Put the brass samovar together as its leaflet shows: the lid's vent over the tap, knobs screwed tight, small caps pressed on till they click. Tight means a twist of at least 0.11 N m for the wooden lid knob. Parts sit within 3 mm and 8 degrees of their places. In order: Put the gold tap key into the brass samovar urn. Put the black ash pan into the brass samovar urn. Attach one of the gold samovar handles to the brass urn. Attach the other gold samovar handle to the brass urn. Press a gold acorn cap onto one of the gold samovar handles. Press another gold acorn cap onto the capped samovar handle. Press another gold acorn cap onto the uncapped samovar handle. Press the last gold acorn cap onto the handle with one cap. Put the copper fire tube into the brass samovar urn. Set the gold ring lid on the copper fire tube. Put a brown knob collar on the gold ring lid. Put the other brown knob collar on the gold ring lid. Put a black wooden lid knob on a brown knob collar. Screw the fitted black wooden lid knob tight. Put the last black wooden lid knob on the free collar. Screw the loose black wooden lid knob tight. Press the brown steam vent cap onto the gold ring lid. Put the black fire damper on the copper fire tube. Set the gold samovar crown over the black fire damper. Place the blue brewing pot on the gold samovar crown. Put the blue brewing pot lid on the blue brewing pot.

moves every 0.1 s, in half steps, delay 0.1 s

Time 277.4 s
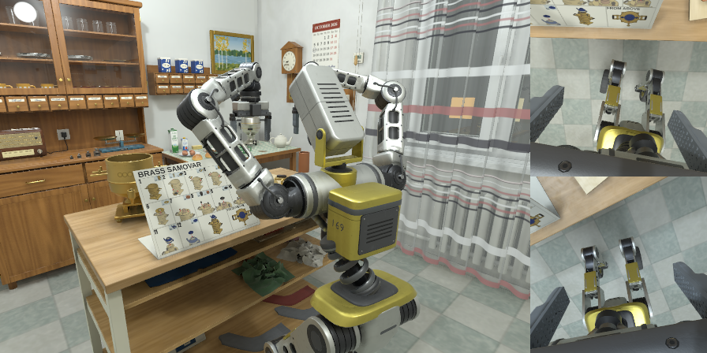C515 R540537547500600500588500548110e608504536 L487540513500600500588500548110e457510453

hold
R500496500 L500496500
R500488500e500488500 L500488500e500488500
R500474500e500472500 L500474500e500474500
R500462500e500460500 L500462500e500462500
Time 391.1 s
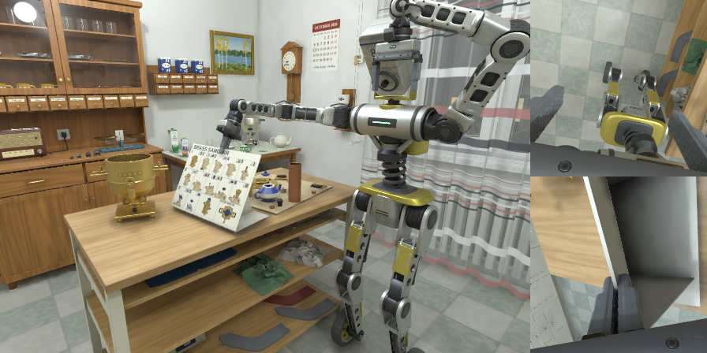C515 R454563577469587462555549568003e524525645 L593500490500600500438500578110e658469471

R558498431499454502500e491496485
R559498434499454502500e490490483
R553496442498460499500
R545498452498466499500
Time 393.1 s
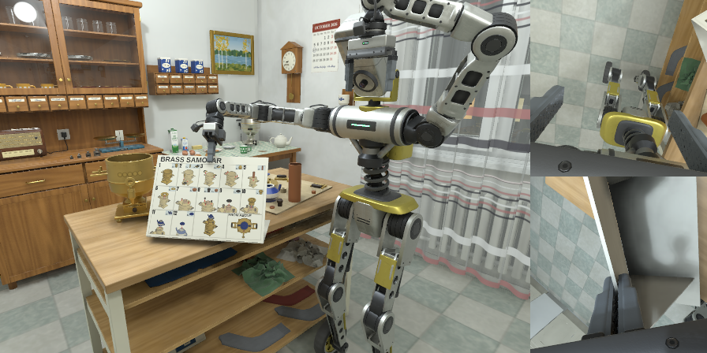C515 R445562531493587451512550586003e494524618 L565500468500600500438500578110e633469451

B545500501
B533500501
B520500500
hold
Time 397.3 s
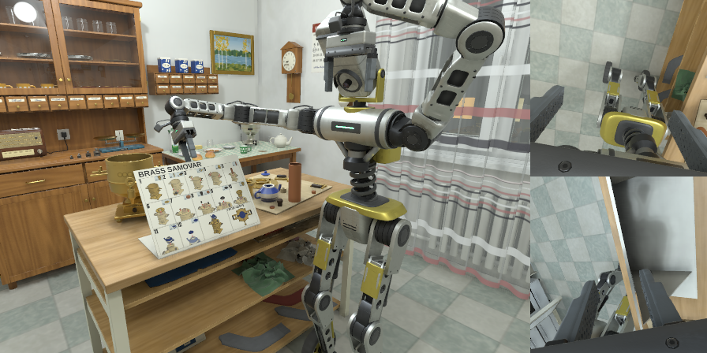C515 R431559537531588464442547566044e473523596 L551500456500600500438500578110e616469437

R516494555524484521540
R517498557523484523536
R518498558522484525500
R517498555522484525500
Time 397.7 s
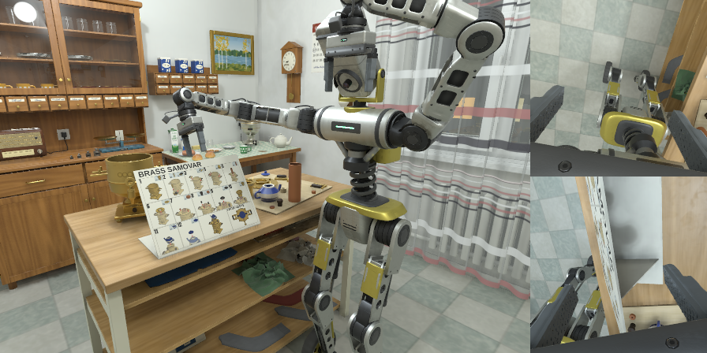C515 R434556548520596481430528566090e477521603 L551500456500600500438500578110e616469437

R515498550519486521500
R512498542516488518500
R508498532511492516500
R506498522509494510500
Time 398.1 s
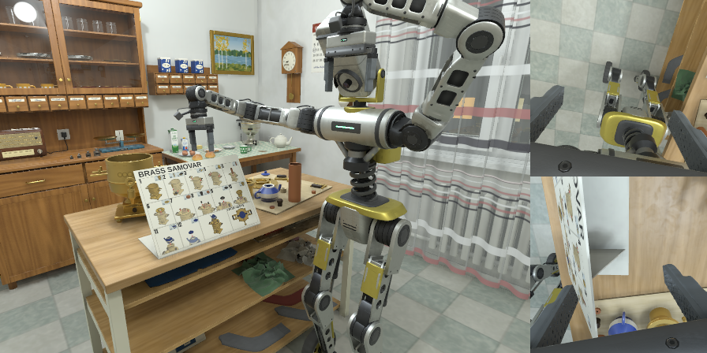C515 R437556558505600496420506560090e482522611 L551500456500600500438500578110e616469437

R504500511505496504500
hold
hold
R500500500
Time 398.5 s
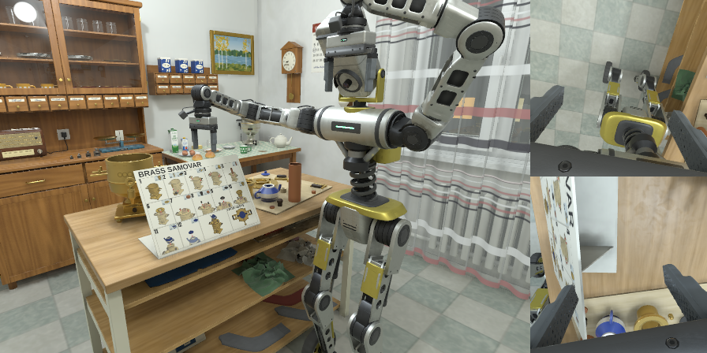C515 R438556561500600500418500558090e483523613 L551500456500600500438500578110e616469437

hold
hold
hold
R502500501
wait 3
B498500500
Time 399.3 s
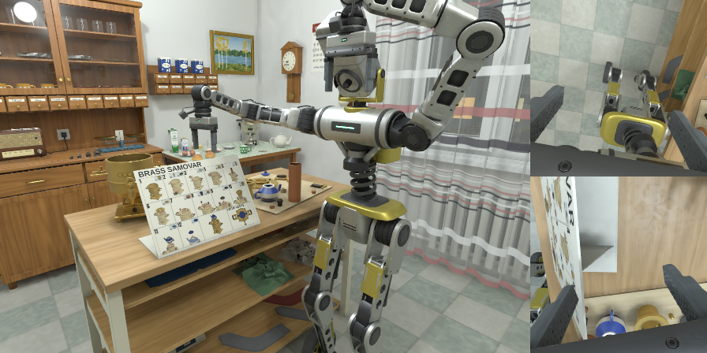C515 R438556561500600500418500558090e483523613 L551500456500600500438500578110e616469437

B494500500
B488500500
B481500500
B474500500
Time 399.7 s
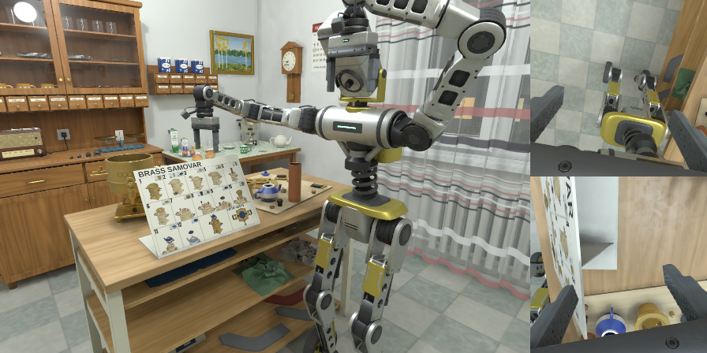C515 R441556563500600500418500558090e485523615 L553500458500600500438500578110e618469439

B468500500
B463500499
B457500499
B452500500
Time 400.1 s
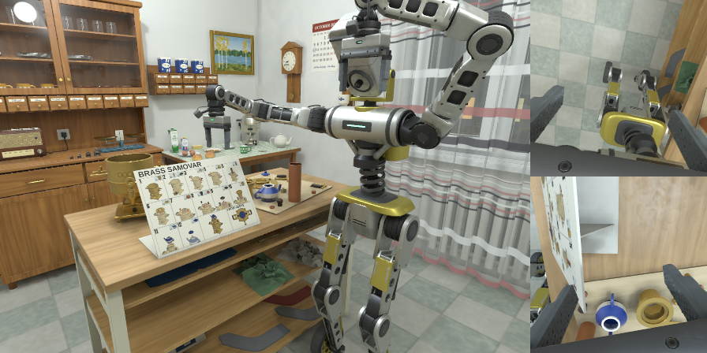C515 R452556573500600500418500558090e495523623 L564500467500600500438500578110e627469447

B447500500
B442500500
B438500499
B435500499
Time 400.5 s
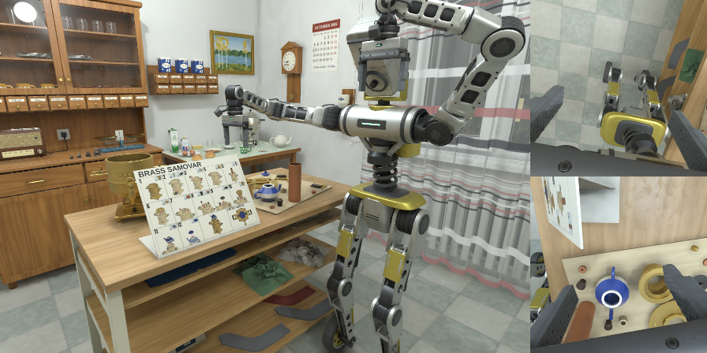C515 R470556587500600500418500558090e513523637 L582500482500600500438500578110e645469461

B432500499
B430500500
B428500500
B426500500
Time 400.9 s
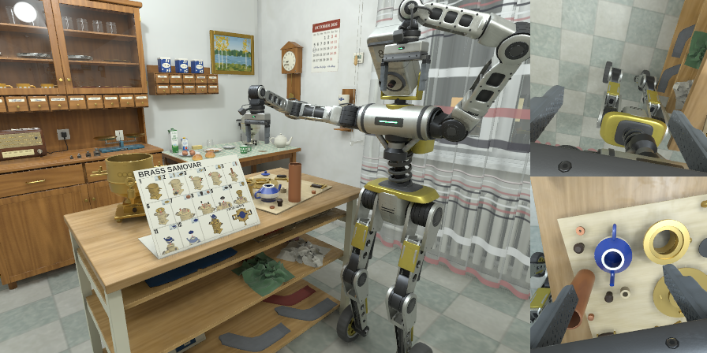C515 R493556606500600500419500558090e535523655 L605500500500600500438500578110e667469479

B425500499
B425500499
B426500499
B426500500
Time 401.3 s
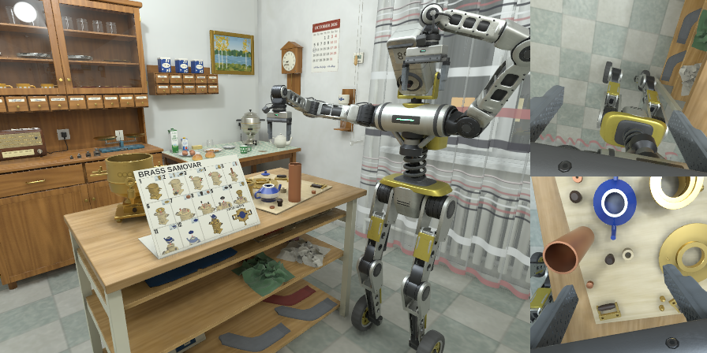C515 R518556626500600500419500558090e560523675 L630500520500600500438500578110e692469498

B428500500
B430500499
B433500499
R498502499 B436500500
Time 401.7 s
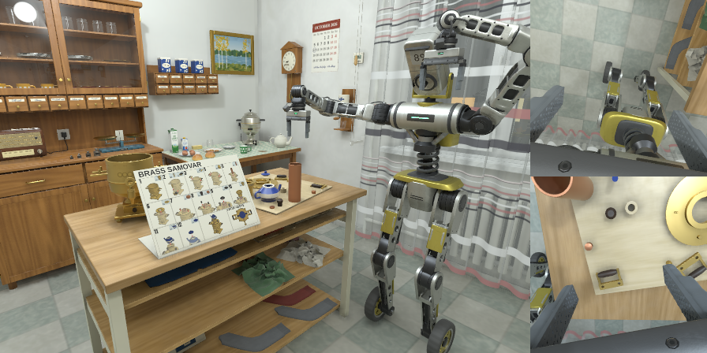C515 R542556645500600500419500558090e584523694 L654500539500600500438500579110e716469517

B440500500
B444500499
B448500499
B453500500
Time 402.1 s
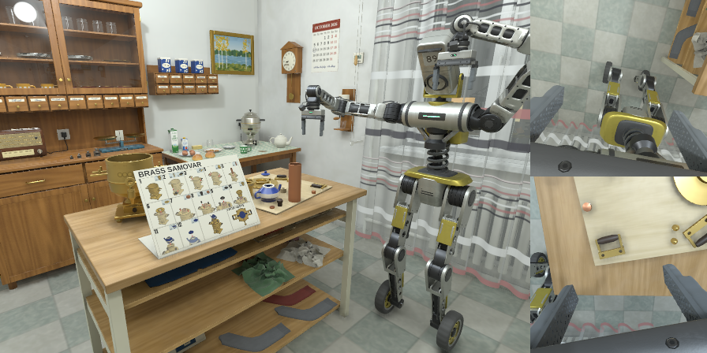C515 R562556661500600500419500559090e605523711 L673500555500600500438500579110e736469534

B458500500
B464500500
B470500500
B477500500
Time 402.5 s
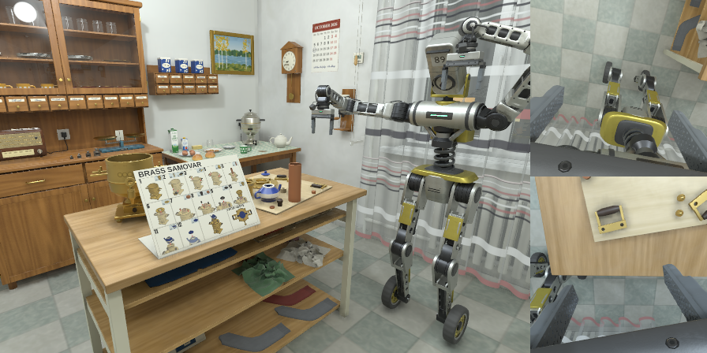C515 R575556672500600500419500559090e619523722 L687499566500600500438500579110e750469545

B483500500
B489500500
hold
hold
